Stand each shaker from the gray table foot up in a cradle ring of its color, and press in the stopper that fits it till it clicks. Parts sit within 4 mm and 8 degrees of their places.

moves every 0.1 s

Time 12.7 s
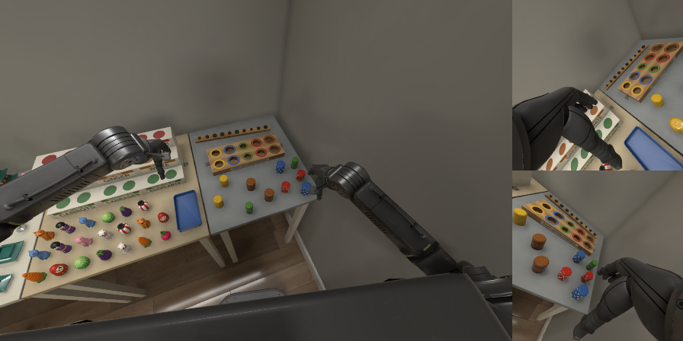C555 R551647341500600500489500599081t513490603i518589604m503590605r489590602l476588586e600612258 L431622346500600500511500401081t513510603i518411604m503411605r489410602l476412586e382578266 E493555

R500499499 L500499499
hold
Li501500500r500509501l500502501
Lm501500500r500536496l502520506
Li502500500m502500500r502554473l505545497
Lr502546457l506552474
Lr502523461l504535460
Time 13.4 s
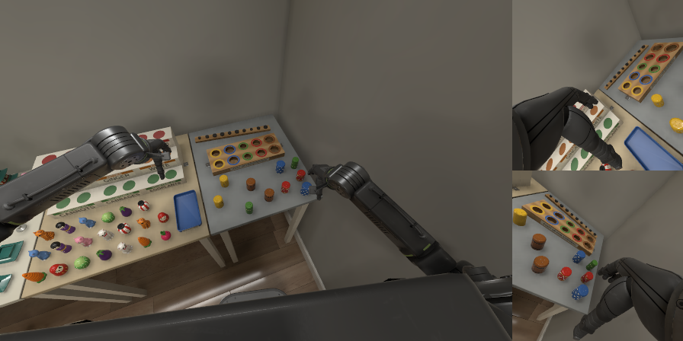C555 R551647341500600500489500599081t513490603i518589604m503590605r489590602l476588586e600612258 L431622346500600500511500401081t513510603i519411604m505411605r491463580l480455584e382578266 E493555

hold
Lr500500493l500501486
Lr500500496l501500496
Lr500500498
Ri501500500r500491501l500498501 Lr500500498
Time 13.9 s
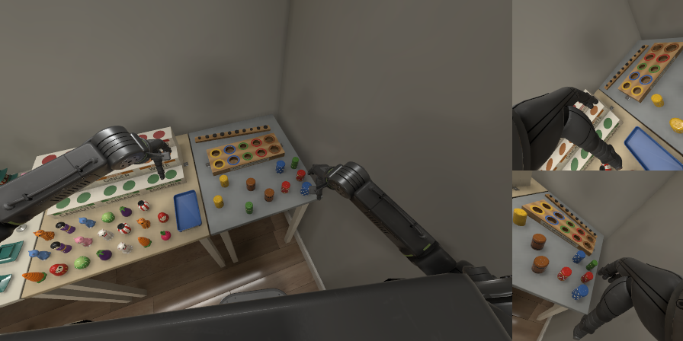C555 R551647341500600500489500599081t513490603i518589604m503590605r489590602l476588586e600612258 L431622346500600500511500401081t513511603i520411604m505411605r491467557l483468551e382578266 E493555

Rm501500500r500464495l502480506 Ll500500499
Ri502500500m502500500r502446473l505455497
Rr502455456l506448474 Lr500499499
Rl504465460 Ll500499499
hold
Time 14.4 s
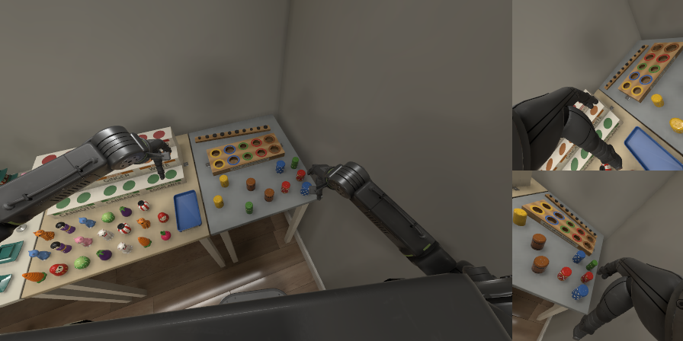C555 R551647341500600500489500599081t513490603i520589604m505590605r491533561l482532559e600612258 L431622346500600500511500401081t513511603i520411604m505411605r491466556l482467550e382578266 E493555

Rl500499486
Rr500500498l501500498
Rr500500498l500500498 B502502494
Rl501500498 B506507480
Rr500500498 B511513462
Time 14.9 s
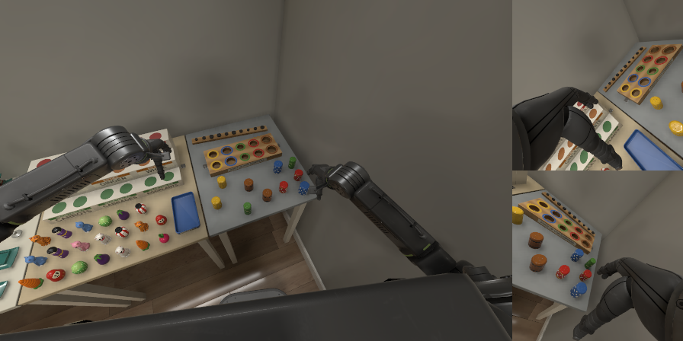C555 R551647341500600500489500599081t513489603i520589604m505590605r491533558l482532551e599612260 L431622346500600500511500401081t513511603i520411604m505411605r491466556l482467550e382578265 E493555

Rr500500498l500500499 B516518447
B518521439
B518521441
B515517450
B510511467
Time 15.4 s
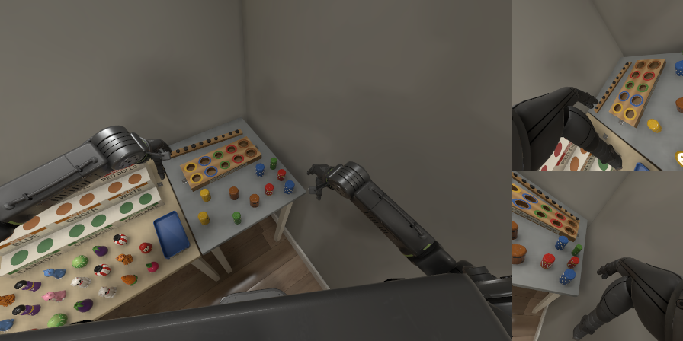C555 R551647341500600500489500599081t513489603i520589604m505590605r491533556l482532550e601612258 L432622346500600500511500401081t513511603i520411604m505411605r491466556l482467550e384578263 E493555

B504505485
hold
B500500499
B501501496
B502502493
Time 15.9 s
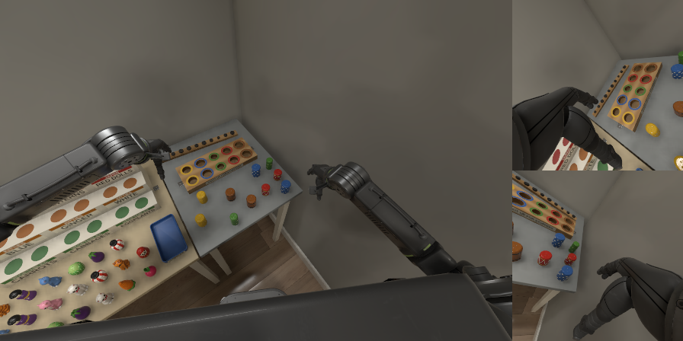C555 R551647341500600500489500599081t513489603i520589604m505590605r491533556l482532550e599612259 L431622346500600500511500401081t513511603i520411604m505411605r491466556l482467550e382578266 E493555

B502503492
B503503491
B503504489
B504505488
B504505486
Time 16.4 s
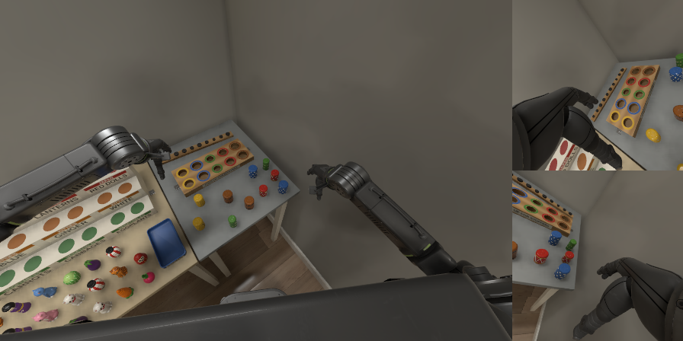C555 R551647341500600500489500599081t513489603i520589604m505590605r491533556l482532550e600612258 L431622346500600500511500401081t513511603i520411604m505411605r491466556l482467550e382578266 E493555

R500500499 B504505485
B504505484
B505506484
B505506483
B505506482
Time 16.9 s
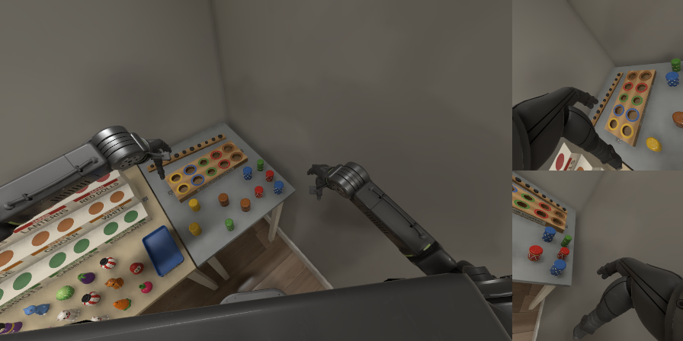C555 R551647341500600500489500599081t513489603i520589604m505590605r491533556l482532550e600612258 L431622346500600500511500401081t513511603i520411604m505411605r491466556l482467550e382578265 E493555

B505506481
B505507481
B505507482
B505506482
B506506482
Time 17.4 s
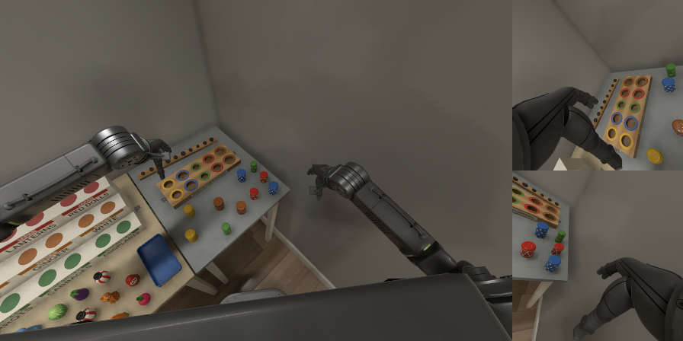C555 R551647341500600500489500599081t513489603i520589604m505590605r491533556l482532550e600612258 L432622346500600500511500401081t513511603i520411604m505411605r491466556l482467550e383578265 E493555

B505506482
B505506484
B504505485
B504505485
B504505486
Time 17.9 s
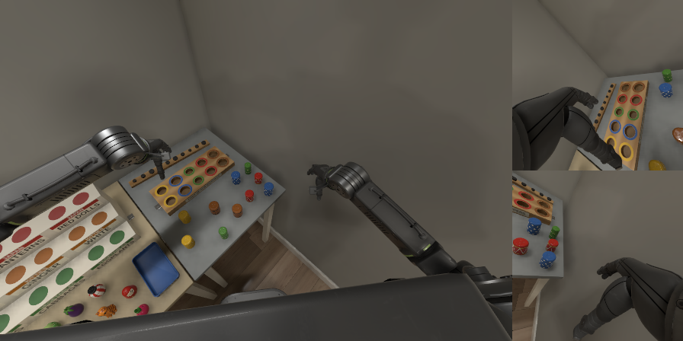C555 R551647341500600500489500599081t513489603i520589604m505590605r491533556l482532550e600612258 L431622346500600500511500401081t513511603i520411604m505411605r491466556l482467550e382578265 E493555

B504505488
B503504489
B502503490
B502503492
B502502494
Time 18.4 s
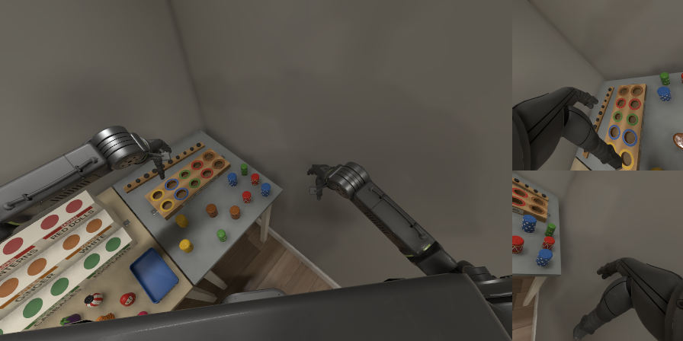C555 R551647341500600500489500599081t513489603i520589604m505590605r491533556l482532550e600612258 L431622346500600500511500401081t513511603i520411604m505411605r491466556l482467550e382578266 E493555

B501501496
B501501498
hold
B501501499
B500501497
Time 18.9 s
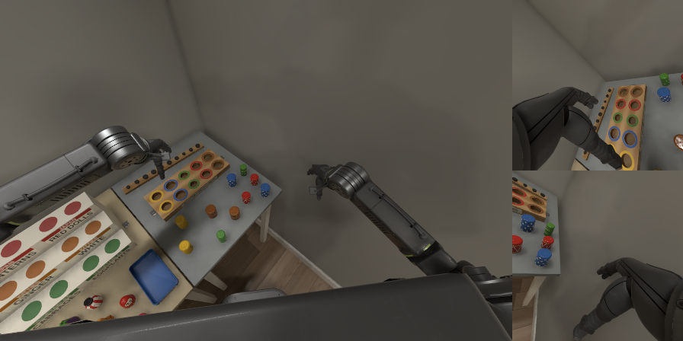C555 R551647341500600500489500599081t513489603i520589604m505590605r491533556l482532550e600612258 L431622346500600500511500401081t513511603i520411604m505411605r491466556l482467550e382578266 E493555

B501501495
B502502494
B502502493
B502503492
B502503492
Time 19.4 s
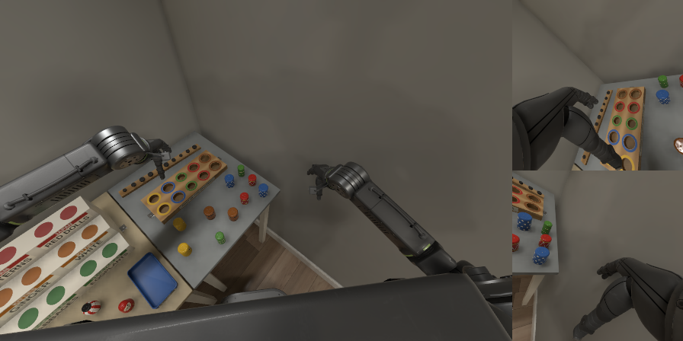C555 R551647341500600500489500599081t513489603i520589604m505590605r491533556l482532550e600612258 L431622346500600500511500401081t513511603i520411604m505411605r491466556l482467550e382578266 E493555

B503503492
B502503492
B502503492
B502502493
B502501495
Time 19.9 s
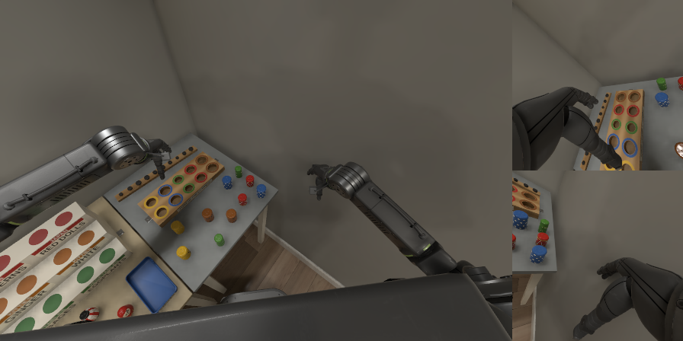C555 R551647341500600500489500599081t513489603i520589604m505590605r491533556l482532550e600612258 L432622346500600500511500401081t513511603i520411604m505411605r491466556l482467550e382578266 E493555

B501501497
hold
hold
hold
hold
hold
Rm499501500
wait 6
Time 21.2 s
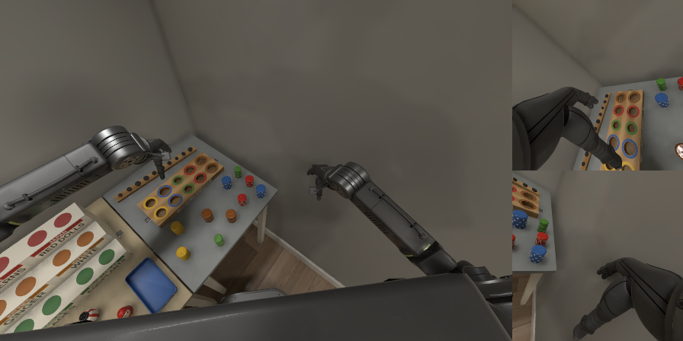C555 R551647341500600500489500599081t513489603i520589604m505589605r491533556l482532550e600612258 L432622346500600500511500401081t513511603i520411604m505411605r491466556l482467550e382578266 E493555

Rm499501499
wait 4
R488486495500503504500t500501500i500497501m499499500 L502495501500500498500t500499500i500503501m500501500
R475472492499507508500t500506501i500491501m500493500e492504511 L503491503499500495500t500494501i500509501m500507500
R465457492496510512500t500511501i500486501m500487500e497495526 L504487505499500493500t500489501i500514501m500512500
R463451494494510515500t500508501m501487500e513472546 L504486505499500492500t500492501m500512500
R466449496492508517500t500506500i500497499m500494500e521460551 L505487506500499492500t500494500i500503500m500505500
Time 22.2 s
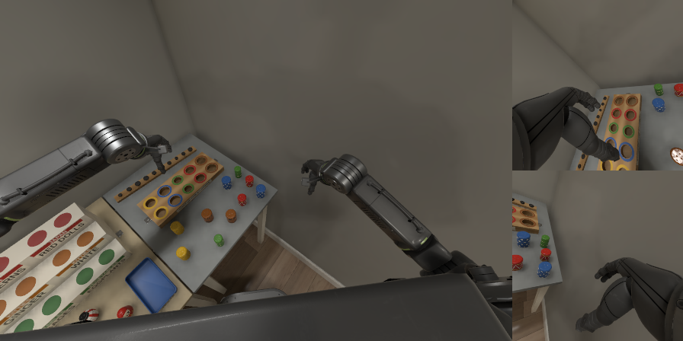C555 R541636339489599498498502600066t513498604i520576606m505578605r491533556l482532550e599610265 L433619347506600499511498401067t513502604i520424606m505421605r491466556l482467550e382577267 E493555

R470451494490506520500t500505500i500498500m500496500e522457544 L506488506499499492500t500495500i500502500m500504500
R473457488490501523500t500501500i500499500m500499500e521463527 L507488505500499493500t500499500i501500500m500501500
R473464481491497525500t500509500i500495500m500494500r500501499l500501499e521467513 L506488504500499493500t500489501i500506500m500506500r500500499
R473471475494494526500t500502500i500499500m500499500l500501500e521473501 L506490503500499494500t500498500i500501500m500502500r501500500
R474476473495493525500t500508500i500497500m500497500l500500499e517482494 L505491503500499494500t500489500i499504500m500505500r500500499
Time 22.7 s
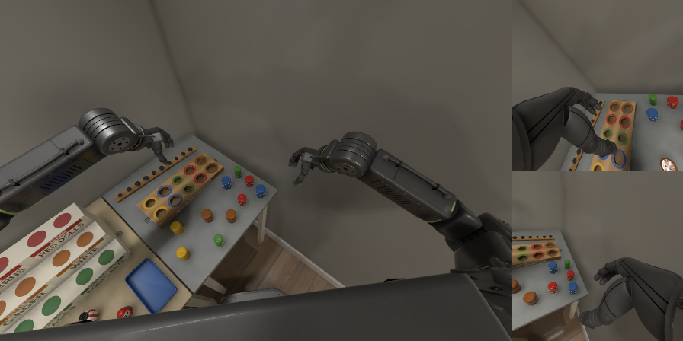C555 R528619334459590487497513599054t513506605i520572605m505572605r491534555l482533550e608595275 L435614350517599498512496401054t513494605i520428606m505427605r492466555l482467550e383576268 E493555

R476481476496493522500t500498500i500502500m500502500l501500501 L505492503500499495500t500503500i500498500m500499500r500500501
R480486480497494518500 L504493503500499495500t500503500
R487491487498497512500 L503495502
hold
hold
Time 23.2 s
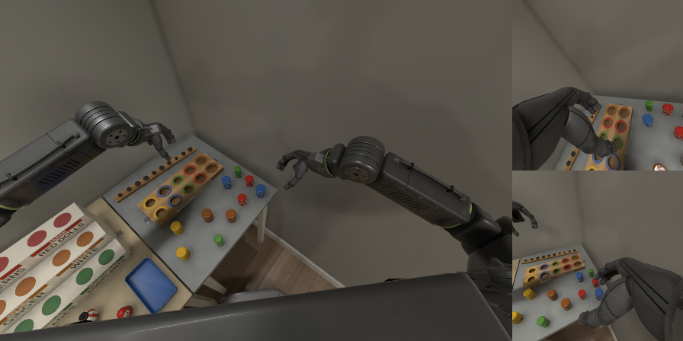C555 R520613327441578481487515598058t513504605i520574605m505574605r491534555l482533550e611593273 L437612351523597498513495401057t513496605i520426606m505426605r492466556l482467550e383576269 E493555

hold
Lr500500499
hold
L500500499
hold
R500499498 L500500498
hold
hold
R500500498
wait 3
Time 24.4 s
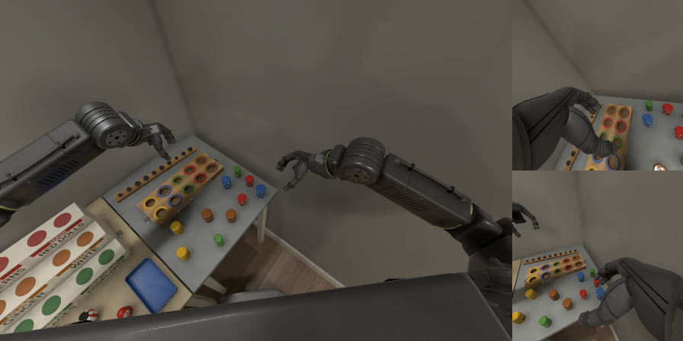C555 R519613326441578480487515598058t513504605i520574605m505574605r491534555l482533550e611593272 L437612351523597498513495401058t513496605i520426606m505426605r492466555l482467550e383576269 E493555

L501499499e502505500
Le506514500
Le510524499
Le513529499
Le514529499
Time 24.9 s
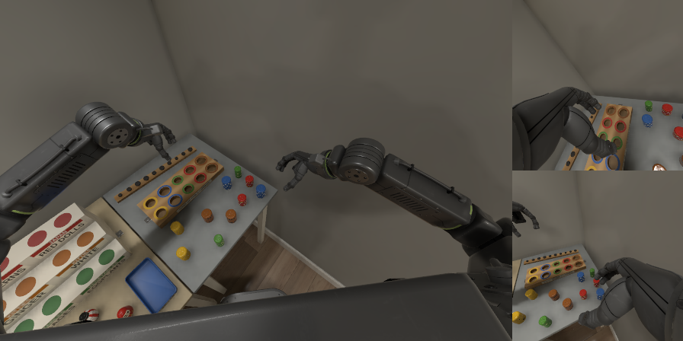C555 R519613326441578480487515598058t513504605i520574605m505574605r491534555l482533550e611593272 L437612351523597498513495401058t513496605i520426606m505426605r492466555l482467550e385582268 E493555

hold
hold
hold
hold
hold
B502502494
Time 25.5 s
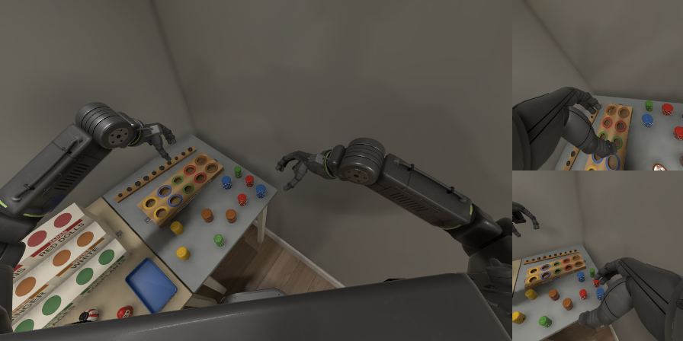C555 R519613326441578480487515598058t513504605i520574605m505574605r491534555l482533550e611593272 L437612351523597498513495401058t513496605i520426606m505426605r492466555l482467550e388587268 E493555

B506506481
B511511468
B512512465
B508508477
hold
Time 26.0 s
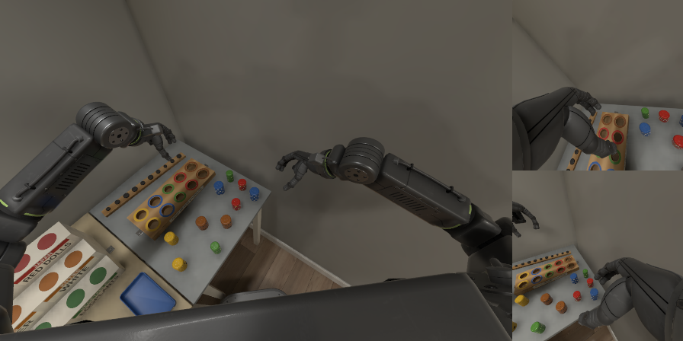C555 R520613326441578480487515598058t513504605i520574605m505574605r491534555l482533550e612593272 L438612351523597498513495401058t513496605i520426606m505426605r492466555l482467550e389587268 E493555

hold
hold
hold
R500500501
hold
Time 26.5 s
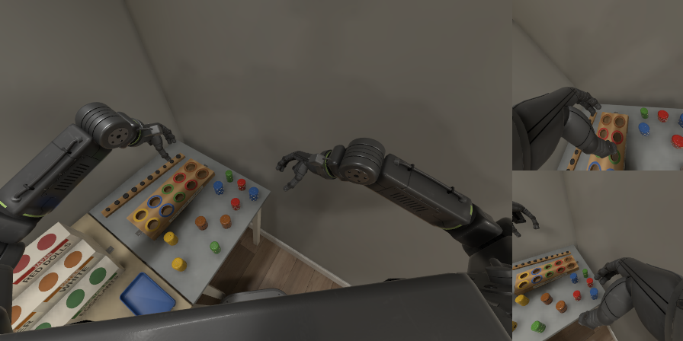C555 R519613327440578480487515598058t513504605i520574605m505574605r491534555l482533550e611593273 L437612351522597498513495401058t513496605i520426606m505426605r492466555l482467550e387587269 E493555

hold
hold
hold
hold
hold
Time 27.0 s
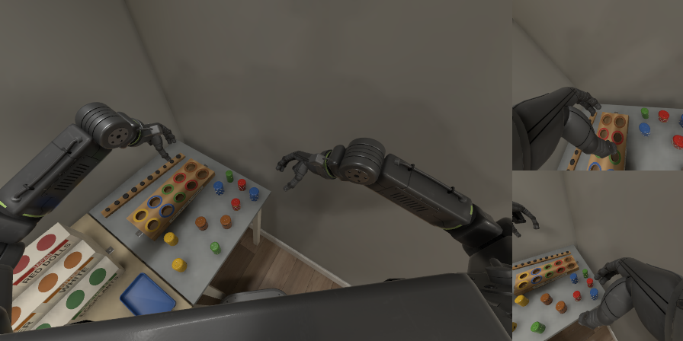C555 R519613326441578480487515598058t513504605i520574605m505574605r491534555l482533550e611593272 L437612351522597498513495401058t513496605i520426606m505426605r492466555l482467550e388587268 E493555

hold
hold
R500501499 L500501499
R500505498e500506500 L500505498e500506501
R500512498e499513501 L500512498e500513501
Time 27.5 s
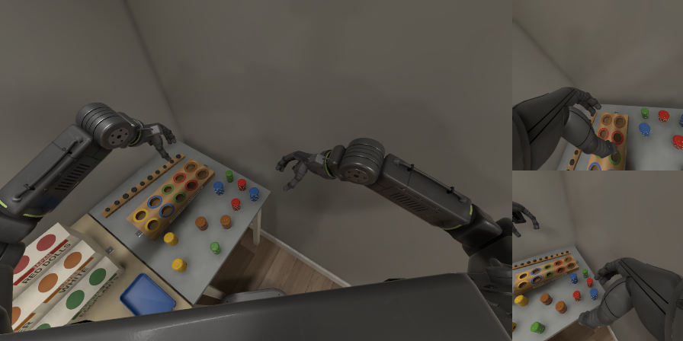C555 R519613326441578480487515598058t513504605i520574605m505574605r491534555l482533550e611593272 L437612351523597498513495401058t513496605i520426606m505426605r492466555l482467550e388587268 E493555

R500520498e499521501 L500520498e501521501
R500526499e499526500 L500526499e501526501
R500532499e499529498 L500532499e501529500
R500531499e499529499 L500531499e501529500
R500529499e499528500 L500529499e501528500
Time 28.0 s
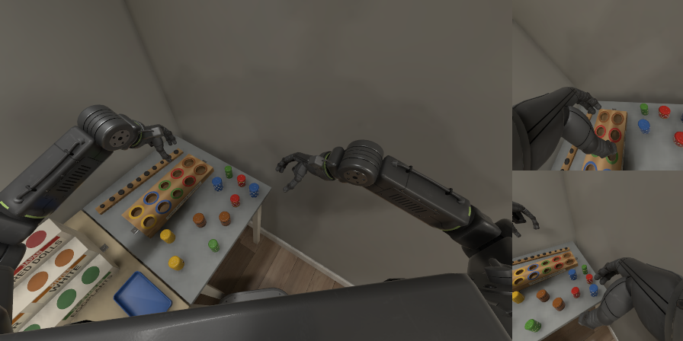C555 R519615326441578480487515598058t513504605i520574605m505574605r491534555l482533550e611594272 L437614351523597498513495401058t513496605i520426606m505426605r492466555l482467550e388588268 E493555

R501527499e499527500 L500526499e501527501
R501525499e500526501 L500525499e501526501
R500526499e500527501 L500525499e501527501
R500526499e499527501 L500526499e500527501
R500525499e499527501 L500525499e500527501
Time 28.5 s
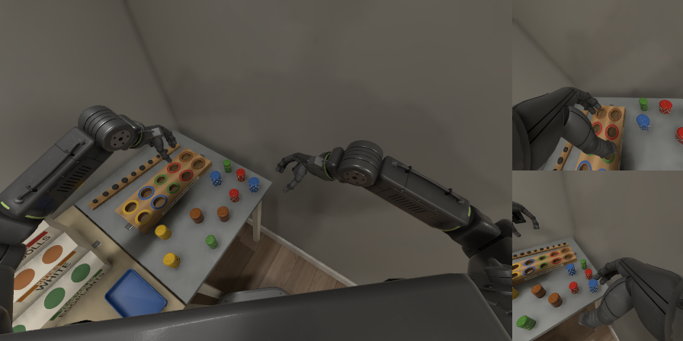C555 R519615326441578480487515598058t513504605i520574605m505574605r491534555l482533550e611594272 L437614351523597498513495401058t513496605i520426606m505426605r492466555l482467550e388588268 E493555

R500525499e499527501 L500525499e500527501
R500525499e500527501 L500525499e501527501
R500527498e499527500 L501526499e501527501
R500526499e500527500 L501526499e501526501
R500525499e500526501 L500525499e500526501
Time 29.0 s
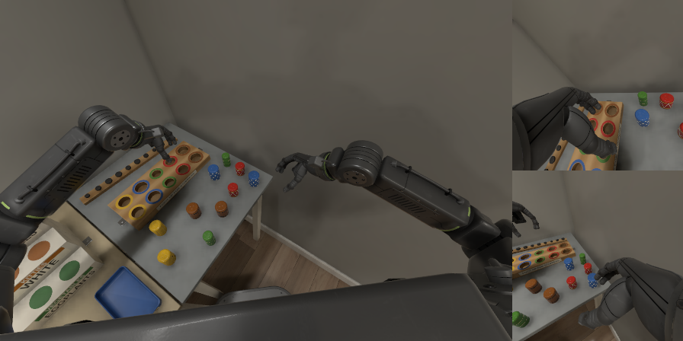C555 R519615326441578480487515598058t513504605i520574605m505574605r491534555l482533550e611594272 L437614351523597498513495401058t513496605i520426606m505426605r492466555l482467550e388588268 E493555

R500525499e500527501 L500525499e500527501
R500525499e500527501 L500525498e500527501
R500522499e500527502 L500522498e500526502
R500516499e500522502 L500516499e500521502
R501509499e500514502 L500509499
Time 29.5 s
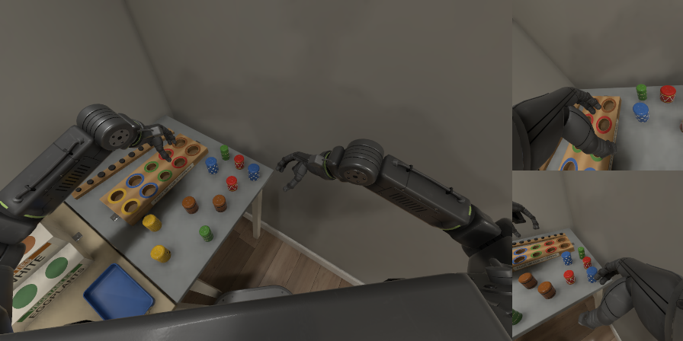C555 R519614326441578480487515598058t513504605i520574605m505574605r491534555l482533550e611593272 L437612351522597498513495401058t513496605i520426606m505426605r492466555l482467550e388587268 E493555

hold
hold
hold
E501500
E517498
E545494
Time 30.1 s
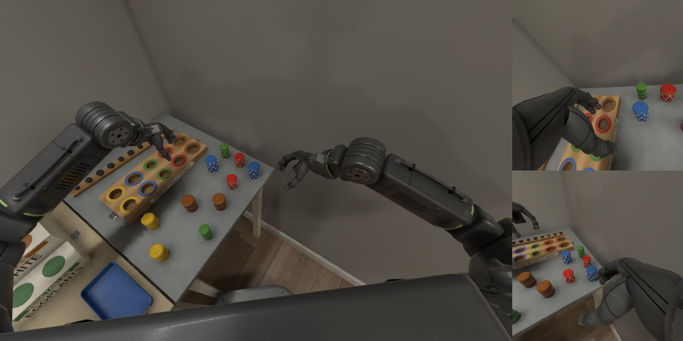C555 R521613326440578481488515598058t513504605i520574605m505574605r491534555l482533550e612593271 L439612352522597498511495401058t513496605i520426606m505426605r492466555l482467550e388587270 E494555

E577489
E597486
E596486
E572490
hold
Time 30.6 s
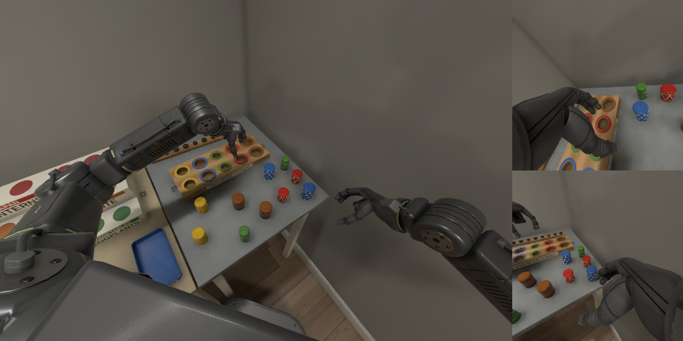C552 R556614309438578507530515594058t513504605i520574605m505574605r491534555l482533550e617594221 L492613366520597489470495405058t513496605i520426606m505426605r492466555l482467550e412588312 E518551

hold
hold
hold
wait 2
R498500501t500501500i500499500m500499500 Lt500501500m500501500
R495502514500500497500 Lt500497500i500504500m500504500
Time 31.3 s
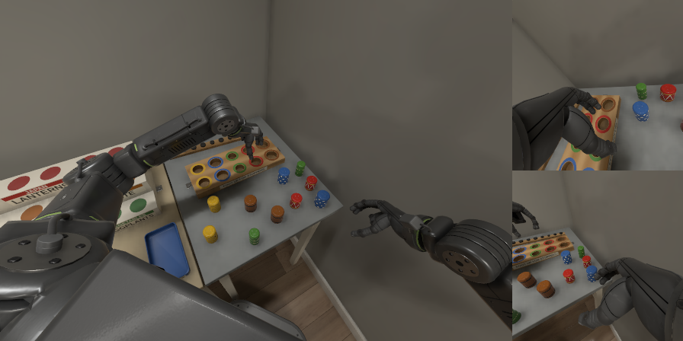C551 R561614305438578511535515592058t513504605i520574605m505574605r491534555l482533550e616594214 L500613366519597488464495407058t513496605i520426606m505426605r492466555l482467550e417588317 E522551

R491504529499499493500t500513500i500493500m500494500r500500499l500500499
R486506545498499490500t500502500i500498500m500498500r500499500e483517560
R483507556498498487500t500509500i500495500m500495500e485504571 Lt500500499i500499500m500501500
R481508562499498486500t500497500i500501500m500500501r500500501e487489577 Lt500492500i500504500m500505500
R481508564499498485500l500500501e486481576 Lt500499500i500501500m500501500
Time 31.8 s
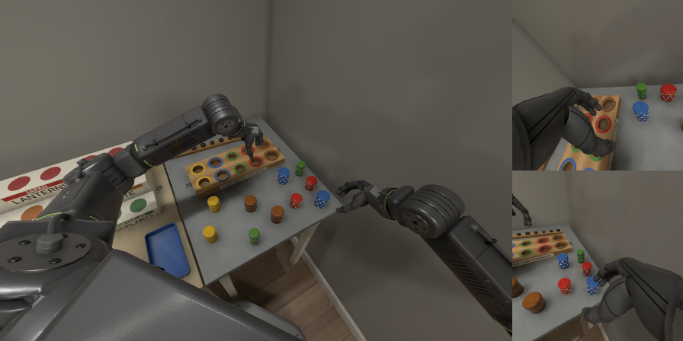C551 R556617323449586508535513593045t513512605i520569605m505569605r492533555l482533550e610598236 L500613366519597488464495407051t513493604i520429606m505430605r492466555l482467550e417588317 E522551

R481508564499499485500m500501500e482477574 Lt500494500i500503500m500503500
R482508564499499485500e473479570 Lt500502500i500499500m500498500
R482508564499499485500
R482508565499499485500
R481508565499499485500
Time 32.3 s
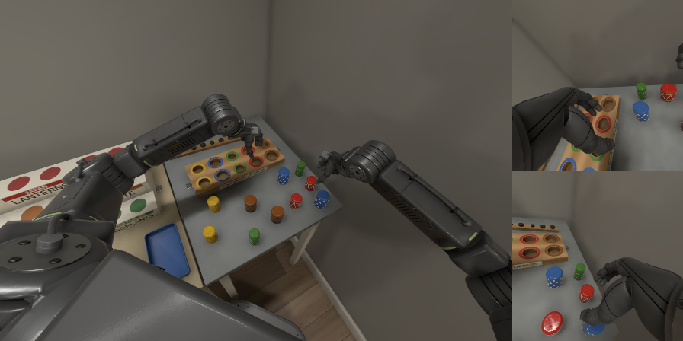C551 R549621350467594504535508593050t513508605i520571605m505570605r492534556l482533550e599590265 L500613366519597488464495407048t513491605i520430606m505430605r492466555l482467550e417588317 E522551

R481510563499499484500e448478555
R482516558499499483500e446474550
R485523549499498482500e444477542
R490528533499498482500
R494529518500498484500
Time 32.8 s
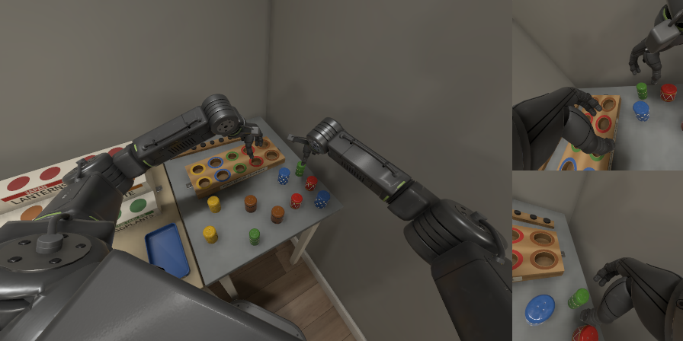C552 R543629372490600500534503594050t513508605i520571605m505570605r492534556l482533550e578582284 L500613366519597488464495407049t513492605i520430606m505430605r492466555l482467550e417588316 E522551

R498522506500499489500
hold
hold
hold
hold
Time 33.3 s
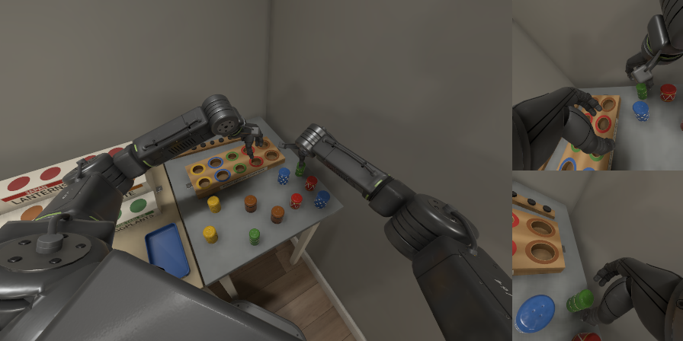C551 R543635374500600500533500594050t513508605i520571605m505570605r492534556l482533550e572583286 L500613366519597488464495407049t513492605i520430606m505430605r492466555l482467550e417588316 E522551

hold
hold
hold
L501498498
R502499498
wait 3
R501507499t500502500i500497500m500497500
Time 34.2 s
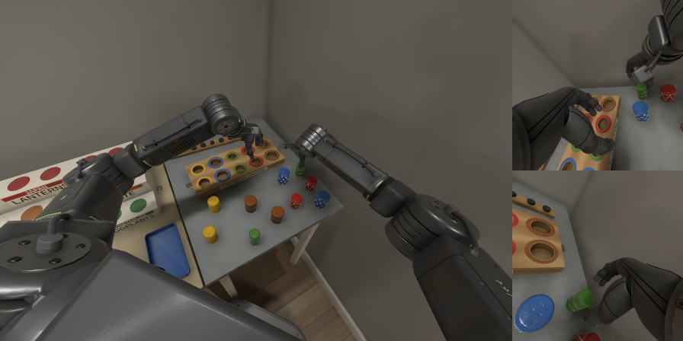C551 R543635374500600500533500594050t513508605i520571605m505570605r492534556l482533550e573583286 L500613366519597488464495407049t513492605i520430606m505430605r492466555l482467550e417588316 E522551

R501515499t500505500i500495500m500495500
R501521499i500495500
R501521499t500504500i500495500m500495500
R501517499t500504500i500495500m500495500
R500512498t500504500i500495500m500495500
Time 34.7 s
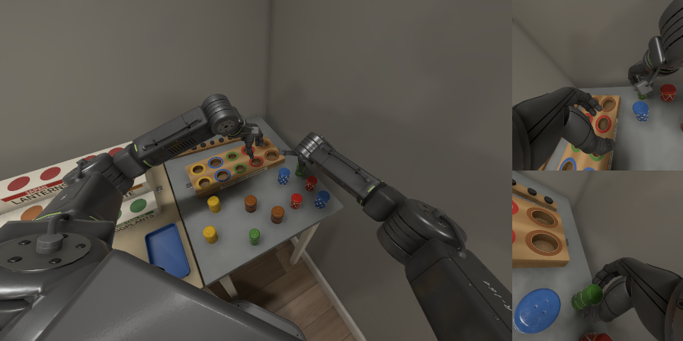C551 R543643375500600500533500594037t513514605i520563605m505563605r492534556l482533550e570586285 L500613366519597488464495407049t513492605i520430606m505430605r492466555l482467550e417588316 E522551

Rt500504500i500495500m500495500
Rt500505500i500495500m500495500
Rt500505500i500495500m500495500
Rt500505500i500495500m500495500
Rt500504499i500499499m500498499
R501497499t501512497i499495499m500495498r500500498l500500498
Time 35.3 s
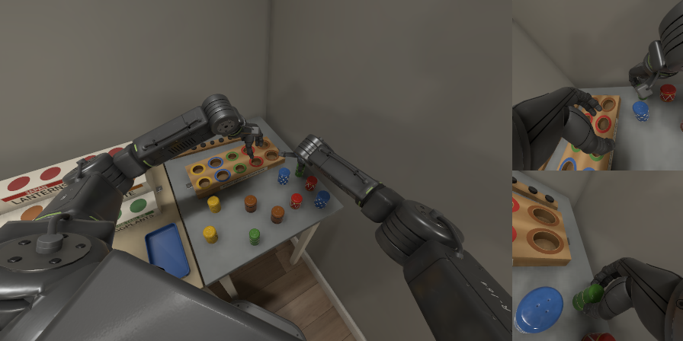C551 R543644375500600500533500594027t513518605i520558606m505558606r492534556l482533550e569586285 L500613366519597488464495407049t513492605i520430606m505430605r492466555l482467550e417588316 E522551

R501484499501500501500t501520494i499492497m500492496
R501468498502501504500t502522493i499490497m500490496r500500497l501500498
R502454497504502513500t501521494i499489497m500489496l501500498e528489496
R503447496507503523500r500500498e537492490 L501498498499500498500
R502449492509503531500r500500498l501500498 L500493498495499490500e492496497
